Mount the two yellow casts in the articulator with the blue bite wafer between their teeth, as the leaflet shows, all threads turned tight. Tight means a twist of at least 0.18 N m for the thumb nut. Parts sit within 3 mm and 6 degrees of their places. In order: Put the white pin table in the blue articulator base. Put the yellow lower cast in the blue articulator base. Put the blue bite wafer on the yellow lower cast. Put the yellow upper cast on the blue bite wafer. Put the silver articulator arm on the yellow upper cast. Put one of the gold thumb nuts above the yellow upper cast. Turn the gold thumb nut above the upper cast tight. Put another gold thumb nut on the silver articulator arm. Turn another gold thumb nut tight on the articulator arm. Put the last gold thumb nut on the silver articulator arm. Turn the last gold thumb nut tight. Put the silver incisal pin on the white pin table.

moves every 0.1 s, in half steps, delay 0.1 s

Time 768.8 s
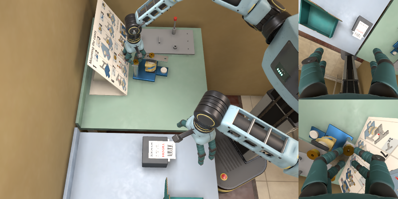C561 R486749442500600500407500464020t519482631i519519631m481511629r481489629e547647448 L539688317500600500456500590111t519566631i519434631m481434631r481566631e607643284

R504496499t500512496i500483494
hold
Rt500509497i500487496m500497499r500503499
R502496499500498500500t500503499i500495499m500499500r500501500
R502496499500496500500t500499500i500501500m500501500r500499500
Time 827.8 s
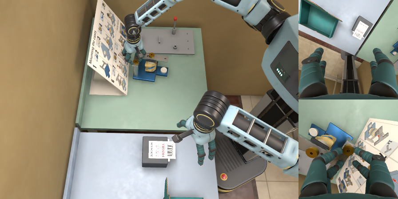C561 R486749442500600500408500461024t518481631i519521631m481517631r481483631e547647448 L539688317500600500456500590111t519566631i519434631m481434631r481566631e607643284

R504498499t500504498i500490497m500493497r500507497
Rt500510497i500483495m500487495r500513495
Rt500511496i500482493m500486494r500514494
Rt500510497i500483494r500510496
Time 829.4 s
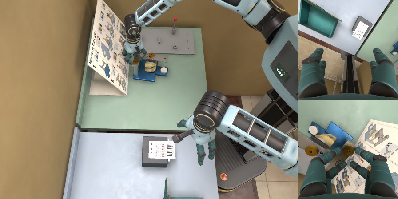C561 R485749441500600500413500451029t519477630i519523631m481513628r481487628e547647448 L538688317500600500456500590111t519566631i519434631m481434631r481566631e607643284

R503496497m500510503r500490503
hold
Rm500504501r500496501
hold
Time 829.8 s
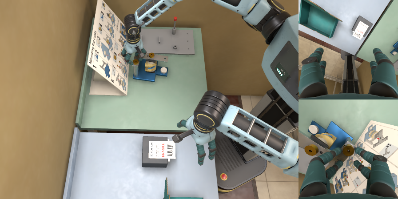C561 R485749441500600500413500451030t519477630i519523631m481522631r481478631e547647448 L539688317500600500456500590111t519566631i519434631m481434631r481566631e607643284

hold
R504498501500502500500t500509500i500495500m500496500r500504500
R504498501500506500500
R506498502500516500500t500504500i500495500
R506496500500524500500t500498500i500500499m500496500r500504500
R506498500500522500500i500500499m500496501r500504501
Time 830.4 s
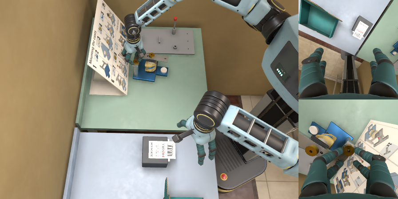C561 R486748441500600500410500456023t519481631i519521631m481519631r481481631e547647448 L539688317500600500456500590111t519566631i519434631m481434631r481566631e607643284

R506498500500514500500
Rt500504499i500495499m500497499r500503499
Rt500508498i500488497m500492496r500508496
Rt500504501i500497501m500499500r500501500
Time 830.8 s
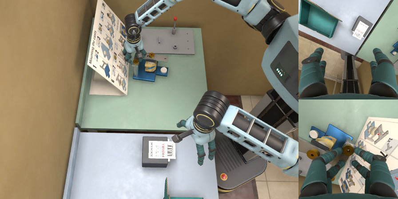C561 R486749441500600500407500463023t519481631i519520630m481515631r481485631e547647448 L538688317500600500456500590111t519566631i519434631m481434631r481566631e607643284

Rt500501499i500497499m500496499r500504499
Rt500505498i500491497m500492498r500508498
Rt500509496i500484494m500486494r500514494
hold
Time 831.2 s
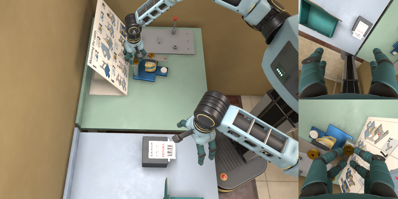C561 R486749441500600500407500463021t519482630i519519631m481509629r481491629e547647448 L539688317500600500456500590111t519566631i519434631m481434631r481566631e607643284

Rt500506498i500489496m500494497r500506497
Rt500502499i500497499m500500501r500500501
R502498499500496500500t500499500i500502500m500504501r500496501
R502498499500490500500t500496500i500504500m500506501r500494501
R501498498500484500500t500495500i500505500m500507500r500493500
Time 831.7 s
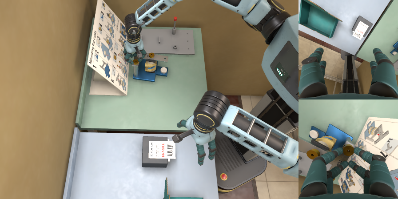C561 R486749441500600500408500461024t519481630i519521631m481509629r481491629e547647448 L539688317500600500456500590111t519566631i519434631m481434631r481566631e607643284

R501498498502480501500t500494500i500506500m500512501r500488501
R501498498500480500500t500497501i500502501m500511502r500489502
R501496498499486502500m500509502r500491502
Ri500499500m500506501r500494501
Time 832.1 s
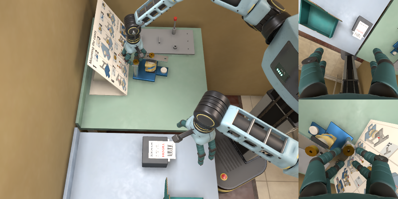C561 R485749441500600500413500451033t519476631i519525631m481520630r481480630e547648448 L538688317500600500456500590111t519566631i519434631m481434631r481566631e607643284

Ri500499500
hold
hold
R505498497500502500500t500506500i500495500m500496501r500504501
R504498499500508500500r500505501
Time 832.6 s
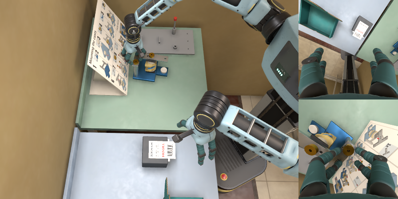C561 R485749441500600500413499451030t519477631i519524631m481523631r481477631e547647448 L539688317500600500456500590111t519566631i519434631m481434631r481566631e607643284

R506498500500516500500t500506500i500495500r500504501
R508498500502524501500t500506500i500495500m500495500r500505500
R508498500502522501500t500502499i500498499m500498499r500502499
R506498500500516500500t500505497i500492497m500492497r500508497
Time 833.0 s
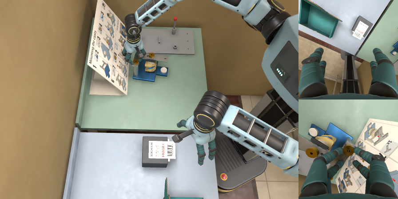C561 R486749441500600500408500461022t518482632i519520632m481518631r481482631e547646447 L539688317500600500456500590111t519566631i519434631m481434631r481566631e607643284

Rt500509496i500485494m500488495r500512495
Rt500511496i500482493m500485494r500515494
Ri500483494m500489496r500511496
hold
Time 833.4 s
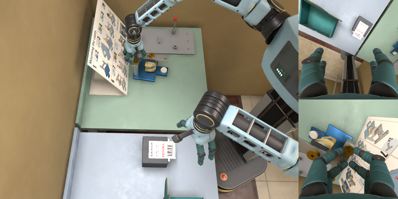C561 R486749441500600500407500464020t518483630i519519631m481507627r481494627e547646447 L538688317500600500456500590111t519566631i519434631m481434631r481566631e607643284

hold
R502496499500498500500t500505498i500491497m500498499r500502499
R502496499500496500500t500499500i500500499m500500499r500500499
R502496499500488500500t500498500i500502500m500502500r500498500
R501496498500484500500t500496500i500504500m500504500r500496500
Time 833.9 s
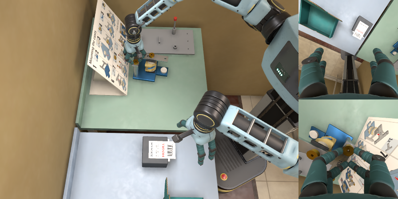C561 R486749441500600500408500462023t518481631i519520631m481507627r481493627e547647447 L538688317500600500456500590111t519566631i519434631m481434631r481566631e607643284

R501498498500480500500t500496500i500504500m500505500r500495500
R501498498500482500500
Rt500499500i500501500m500507502r500492502
R502498499500494500500t500499500m500509503r500491503
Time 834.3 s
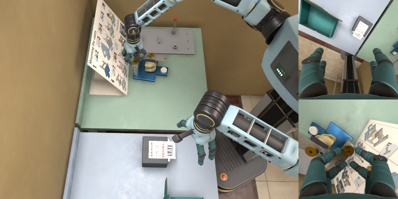C561 R485749441500600500412500453030t518477631i519524631m481512627r481489627e547647448 L539688317500600500456500590111t519566631i519434631m481434631r481566631e607643284

Rm500509503r500490503
Rm500508502
Rm500505502r500495502
Rr500497501
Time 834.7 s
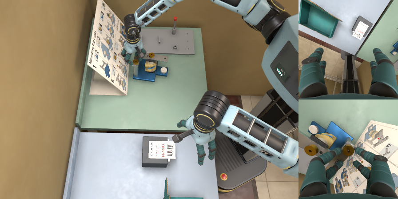C561 R485749441500600500413500451030t518476631i519523631m481522630r481478630e547648448 L539688317500600500456500590111t519566631i519434631m481434631r481566631e607643284

Rm500502501
R504496499t500504500i500496500m500496500r500504500
R504496499500504500500m500495500
R504496499502508501500t500504500
R506496500502516501500t500504500i500496500m500495500r500504500
R508496500500524500500t500499500i500501500m500495500r500504500
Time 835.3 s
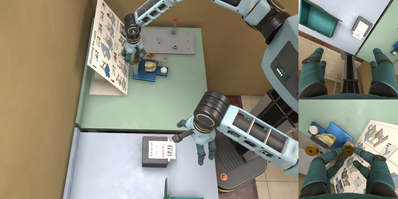C561 R485749441500600500411500454024t518480631i519521631m481519631r481481631e547647447 L539688317500600500456500590111t519566631i519434631m481434631r481566631e607643284

R508498500500522500500r500504500
R506498500500514500500t500503499i500494498m500495498r500504499
Rt500509498i500487496m500490496r500510496
Rt500512496i500482494m500486494r500513494
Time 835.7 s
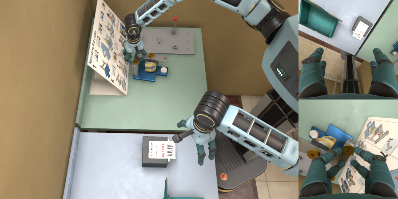C561 R486748441500600500407500464023t518481631i519520631m481514630r481485630e547646447 L539688317500600500456500590111t519566631i519434631m481434631r481566631e607643284

Rm500489495
Rt500511497i500483494m500492497r500508497
Rt500510497m500495498
Rr500505498
hold
Rt500508497i500487496m500496498r500504498
R504498499499498502500t500503499i500496499m500499499r500501499
R502498499499496502500t500499500i500501500m500501500r500499500
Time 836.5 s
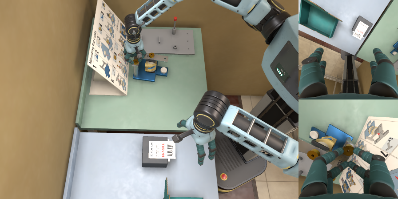C561 R486748441500600500407500464020t519483630i519519631m481506627r481493627e547646447 L539688317500600500456500590111t519566631i519434631m481434631r481566631e607643284

R502498499500490500500t500497500i500503500m500503500r500497500
R501498498500484500500t500495500i500505500m500505501r500495501
R501498498500480500500t500494500i500506500m500512502r500489502
R501498498500480500500t500496500i500504500m500513503r500488503
